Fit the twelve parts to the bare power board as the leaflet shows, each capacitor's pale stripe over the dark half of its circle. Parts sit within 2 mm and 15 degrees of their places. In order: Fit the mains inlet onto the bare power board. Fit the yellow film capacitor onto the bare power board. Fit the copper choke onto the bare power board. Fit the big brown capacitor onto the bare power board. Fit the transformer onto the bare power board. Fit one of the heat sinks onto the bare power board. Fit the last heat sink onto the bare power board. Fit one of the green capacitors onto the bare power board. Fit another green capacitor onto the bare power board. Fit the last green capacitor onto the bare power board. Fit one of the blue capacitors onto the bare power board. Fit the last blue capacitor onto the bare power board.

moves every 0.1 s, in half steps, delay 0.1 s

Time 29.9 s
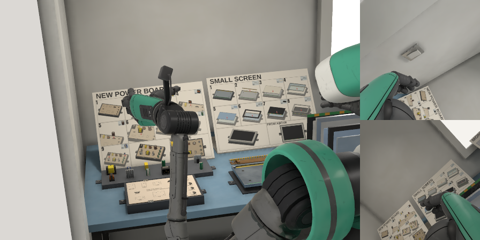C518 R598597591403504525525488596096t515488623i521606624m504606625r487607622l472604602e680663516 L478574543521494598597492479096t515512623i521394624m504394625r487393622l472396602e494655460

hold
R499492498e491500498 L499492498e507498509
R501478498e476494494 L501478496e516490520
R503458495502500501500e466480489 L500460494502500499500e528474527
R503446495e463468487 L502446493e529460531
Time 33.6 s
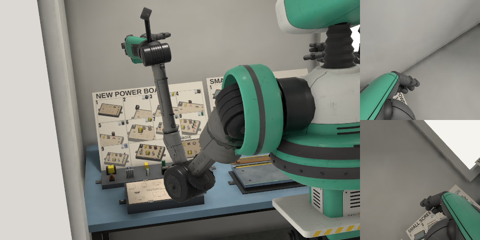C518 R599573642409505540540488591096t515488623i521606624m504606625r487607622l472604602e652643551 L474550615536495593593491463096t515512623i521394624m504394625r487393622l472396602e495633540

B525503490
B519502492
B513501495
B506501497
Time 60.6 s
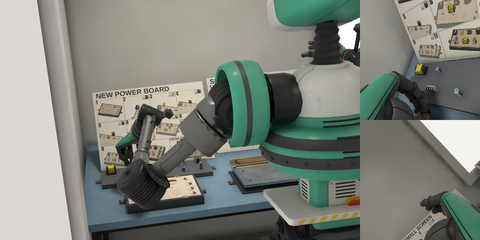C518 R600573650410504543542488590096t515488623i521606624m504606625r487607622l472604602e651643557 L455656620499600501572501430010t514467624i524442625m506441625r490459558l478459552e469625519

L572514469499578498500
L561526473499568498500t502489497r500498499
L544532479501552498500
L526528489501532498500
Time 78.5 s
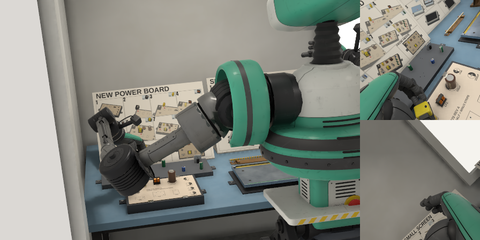C518 R600573650410504543542488590096t515488623i521606624m504606625r487607622l472604602e651643557 L460654609521597487457498410030t515477624i523432625m506432625r490457555l478458551e460613514

L545504452498588499500
L545516452498584499500
L543530455498578499500
L535536463498564499500
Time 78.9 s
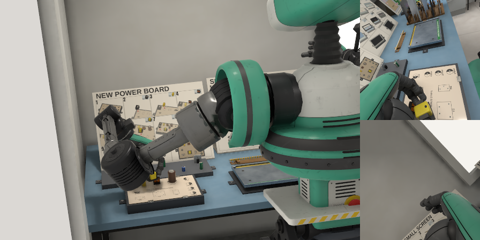C518 R600573650410504543542488590096t515488623i521606624m504606625r487607622l472604602e651643557 L469655599510597476414496449030t515477624i523432625m506432625r490457555l478458551e461613520

L524530475499546498500
L513518486500526500500
hold
L502502499
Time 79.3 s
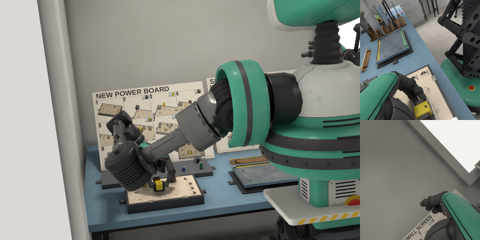C518 R600573650410504543542488590096t515488623i521606624m504606625r487607622l472604602e651643557 L474661593501597474402496482030t515477624i523432625m506432625r490457555l478458551e462615523

hold
hold
L498500499498500499500
L495498497e496492501
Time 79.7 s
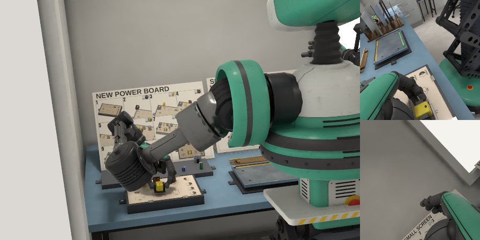C518 R600573650410504543542488590096t515488623i521606624m504606625r487607622l472604602e651643557 L474661593501596473402496482030t515477624i523432625m506432625r490457555l478458551e462615523

L495498497499500498500e494492500
hold
hold
hold
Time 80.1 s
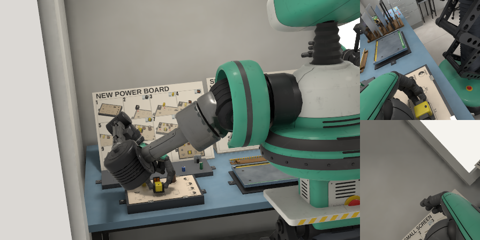C518 R600573650410504543542488590096t515488623i521606624m504606625r487607622l472604602e651643557 L473661593502596473402497482030t515477624i523432625m506432625r490457555l478458551e462614523

hold
L499500498
L499504498
L500506500
L500510500
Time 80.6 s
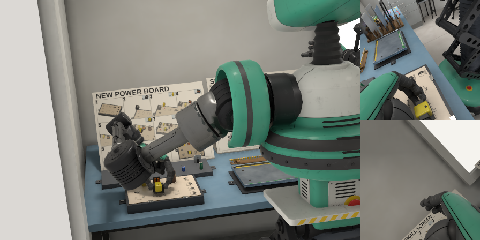C518 R600573650410504543542488590096t515488623i521606624m504606625r487607622l472604602e651643557 L473662592502596473402497482030t515477624i523432625m506432625r490457555l478458551e462614523

L500510500
L500510500
L500510500
hold
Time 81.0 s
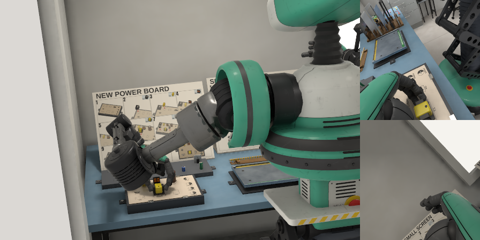C518 R601573649410504543542488590096t515488623i521606624m504606625r487607622l472604602e651643557 L473663593502596473402497482030t515477624i524432625m506432625r490457555l478458551e462615523

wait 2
L500500500t500491499i499505499m500504499
L500498500t500497500i500502500m500501500
Lt500501500i500499500m500499500
Li500498500m500499500
Lt500502500i500498500m500498500
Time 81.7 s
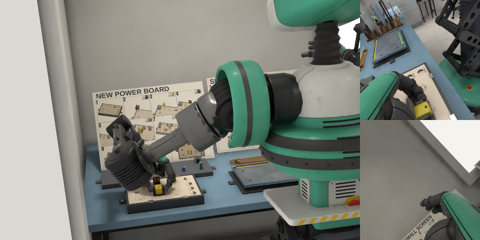C518 R600573650410504543542488590096t515488623i521606624m504606625r487607622l472604602e651643557 L473664593502596473402497482033t514479624i524431625m506431625r490457555l478458551e462615523

Lt500502500i500497500m500497500
L500496500t500504500i500496500m500496500
L500492500t500502500i500496500r500502502l500502502
L500482500i500497500m500498500r500501504l500501503
L503472503500498500500t501500500r500502507l500501503
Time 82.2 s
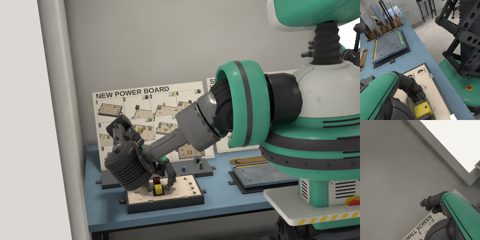C518 R600573650410504543542488590096t515488623i521606624m504606625r487607622l472604602e651643557 L473663593502596473402497482040t514481624i524427626m506427625r490457556l478458551e462615523

L510458520500486500500m500499500l501501505
L518452541500472500500r500501503
L533462572500450500500r500500502l500500503
L543480596502434499500r500500502l500500502
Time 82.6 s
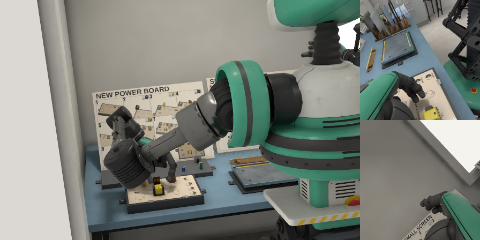C518 R600573650410504543542488590096t515488623i521606624m504606625r487607622l472604602e651643557 L475655598505596474405497470041t515481624i524425626m506426625r490459563l478460557e462614526

L552494612502424499500
L553498616504418499500r500500502
L556498619504416499500l501500501
L556500617504416499500r500501501
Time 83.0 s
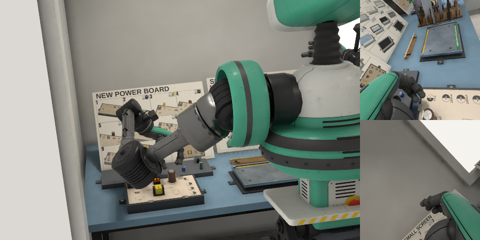C518 R600573650410504543542488590096t515488623i521606624m504606625r487607622l472604602e651643557 L486653620518596481433498426041t515482624i524425626m506425625r490459565l478460558e467619532

L558502619504416501500l500501501
L558508617504416501500l500501501
L554520612504420501500
L549532601504428501500
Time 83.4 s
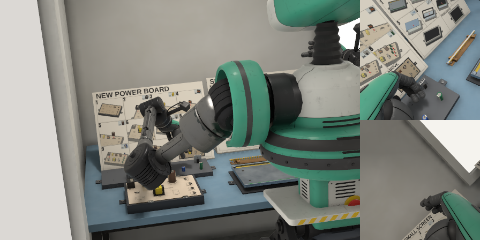C518 R600573650410504543542488590096t515488623i521606624m504606625r487607622l472604602e651643557 L497654644526597495483499402041t515482624i524425626m506425625r490460566l479461560e475624542

L537534575502446501500
L526526549502466501500
L510514522502482501500
L504506507
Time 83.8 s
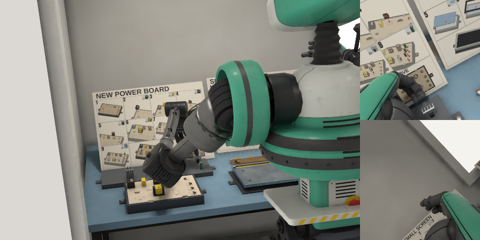C518 R600573650410504543542488590096t515488623i521606624m504606625r487607622l472604602e651643557 L504659658526597504515500401041t515482624i524425626m506425625r490460566l479461560e483627548

hold
hold
hold
L502506499t500495500i500505500m500505500
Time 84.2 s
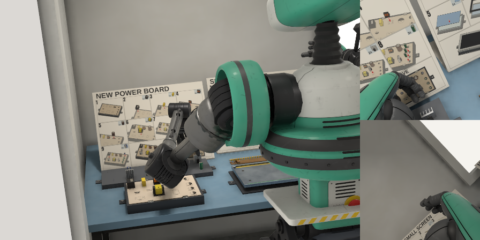C518 R600573650410504543542488590096t515488623i521606624m504606625r487607622l472604602e651643557 L504659659525597505517501401041t515482624i524425626m506425625r490460566l479461560e483627548

L504510499499502502500
L504514499t500495500i500506500m500505500
L502510501t500495500i500506500m500505500
L500512500t500496500i500506500m500505500
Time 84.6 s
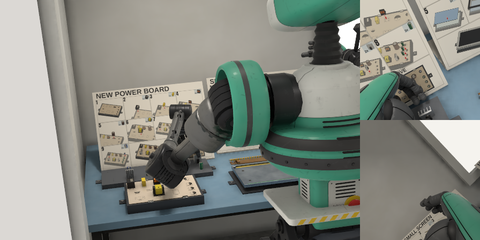C518 R600573650410504543542488590096t515488623i521606624m504606625r487607622l472604602e651643557 L505661658524597504516500401031t515476625i524431626m506431625r490460566l479461560e483627548

L500510500t500495500i500506500m500505500
L500512500t500495500i500506500m500505500
L500510500t500495500i500506500m500505500
L499508498t500495500i500506500m500505500
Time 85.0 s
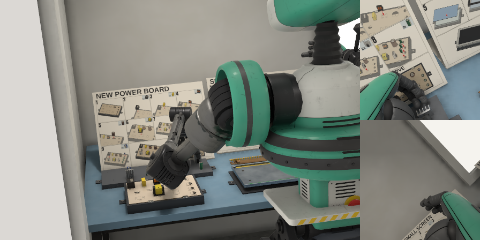C518 R600573650410504543542488590096t515488623i521606624m504606625r487607622l472604602e651643557 L505664659524597504516500401016t515470625i524440626m506438625r490460566l479461560e484628548

L500506500t500495500i500506500m500505500
L500504500t500495500i500506500m500505500
Lt499495500i500507500m500505500
Lt500498500i500503499m501500500
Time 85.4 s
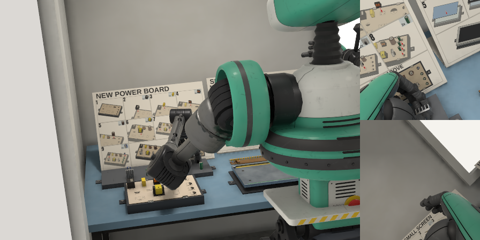C518 R600573650410504543542488590096t515488623i521606624m504606625r487607622l472604602e651643557 L505665659524597504516501401008t515466625i524444626m506443626r490460566l479461560e484628548

Lt500494498i499504498m500501499l500500499
Lt501489496i498505497m500503498r500500498l500500498
Lt501487495i498507497m499505497r500500497l501500497
Lr500500497
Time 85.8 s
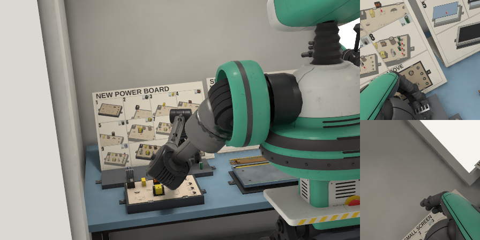C518 R600573650410504543542488590096t515488623i521606624m504606625r487607622l472604602e651643557 L505665659524597504516500401006t515465624i524445626m506443625r490460564l479461558e484628548

L500494500t501488496i498508497m500506497r500500497l501499497
L499482498m500505498r500500497
L493460491r500500497l500500498
L485438477500498500500r500500497l500500498
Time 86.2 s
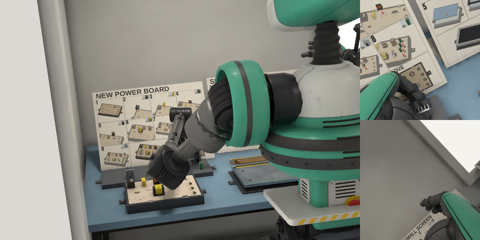C518 R600573650410504543542488590096t515488623i521606624m504606625r487607622l472604602e651643557 L505663658524597504516501401006t515465624i524445626m506443625r490460561l479460555e484628548

L471430456
L456436431r500499498l500499498
L443454414498498499500
L436476404498498499500
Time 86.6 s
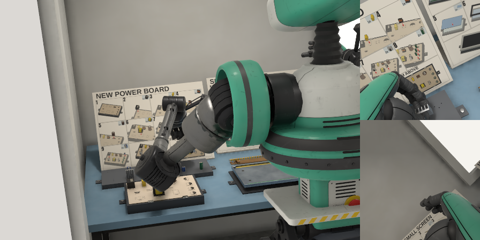C518 R600573650410504543542488590096t515488623i521606624m504606625r487607622l472604602e651643557 L497649646524597505517501402006t515465624i524445626m506443625r491460558l479460553e474625538

L435492400498498499500t502488496r499499499l500499499
L434498398498498499500
L436500397496498499500
L435500400r500499499l500499499
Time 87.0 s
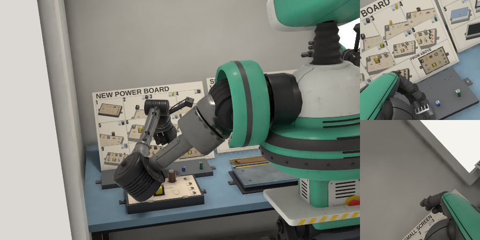C518 R600573650410504543542488590096t515488623i521606624m504606625r487607622l472604602e651643557 L485649629525597505520500402006t515465624i524445626m506443625r490459557l478459552e467622522

L435500400
L435500400498498499500
L437506399
L435518400496498499500
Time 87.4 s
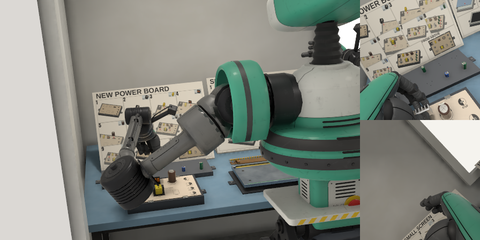C518 R600573650410504543542488590096t515488623i521606624m504606625r487607622l472604602e651643557 L472649609526597505521499402006t515465624i524445626m506443625r490458556l478458551e463616501

L436534406
L443546416496498501500
L458548437
L473538462498498501500
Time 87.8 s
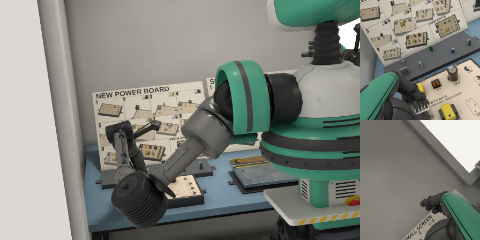C518 R600573650410504543542488590096t515488623i521606624m504606625r487607622l472604602e651643557 L461656591526597504522498403006t515465624i524445626m506443625r490458556l478458551e471619485

L486522481
hold
L499502498
hold
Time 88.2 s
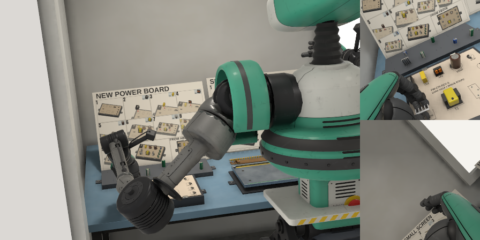C518 R600573650410504543542488590096t515488623i521606624m504606625r487607622l472604602e651643557 L458660588526597503523497403006t515465624i524445626m506443625r490458556l478458551e474620482

hold
L500500500498500501500
L500502500
L498506499498498501500
L498510499
L500512500
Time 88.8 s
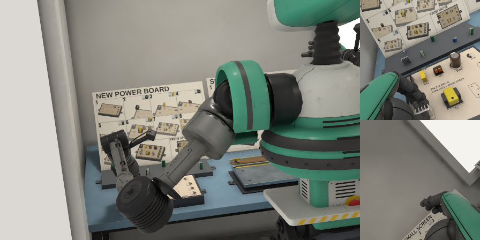C518 R600573650410504543542488590096t515488623i521606624m504606625r487607622l472604602e651643557 L458660588526597502523496403006t515465624i524445626m506443625r490458556l478458551e473620482

L500510500t503488497r500499499
L500506500
hold
hold
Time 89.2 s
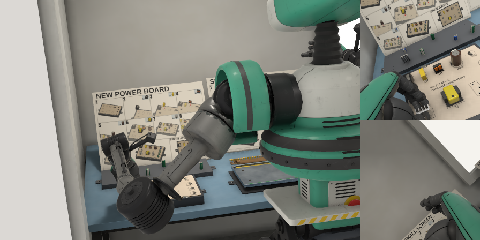C518 R600573650410504543542488590096t515488623i521606624m504606625r487607622l472604602e651643557 L458662588525597502524496403006t516465624i524445626m506444625r490457556l478458551e474621482

Lt501494498i499504499m500503499
L500500500t500501500i500501500m500501500
Li500499500m500499500
Lt500501500i500498500m500498500
Lt500502500i500497500m500497500
L500498500t500503500i500497500m500497500
L500496500t500509499i500490499m500492500r500501504l501502502
